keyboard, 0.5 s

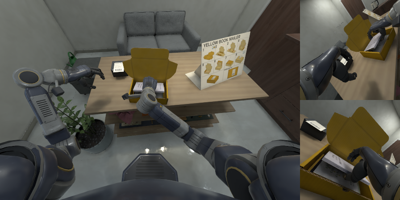R -14 464 429, 4 87 50, 6 -50 86, 49, tips 15 11 124, 24 75 125, 6 75 125, -10 40 64, -22 40 59. L -279 381 389, 28 91 31, -61 42 -67, 52, tips 15 -13 124, 23 -80 125, 6 -80 125, -10 -40 66, -22 -39 60. Base. Head 0 54. Camera 552, 0 82 58, 100 0 0

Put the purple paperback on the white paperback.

R> a1 f19 s6 k9 j1 z13 thumb 0 -3 0 index 0 6 0 middle 0 6 0 ring 0 0 2 L> x1
